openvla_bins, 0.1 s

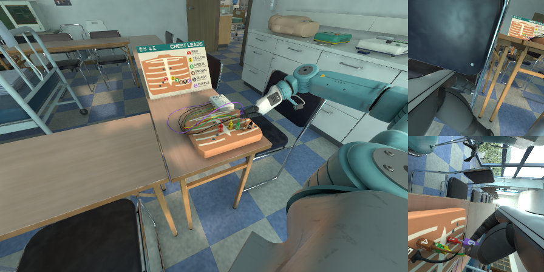R 154 -85 585, -60 19 78, -63 50 -60, 1, tips 16 36 124, 16 59 125, 7 46 62. L -118 546 316, 51 -2 86, 78 43 -45, 96, tips 15 12 123, 21 -106 124, 4 -106 125. Base. Head -48 42. Camera 1186, 0 -74 -67

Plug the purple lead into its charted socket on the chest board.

141 127 135 133 124 131 0 128 128 128 128 127 128 128 128 128 128 128 128 128 128 128 255 128 128 128 128 128 128 128 128 128 128 128 128 128 128
